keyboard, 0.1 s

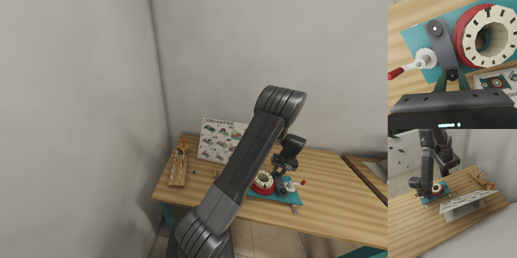R 471 637 471, 0 100 0, -91 0 41, 25. Base. Camera 1562, 0 57 82, 100 0 0

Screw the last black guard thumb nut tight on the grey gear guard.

> z10
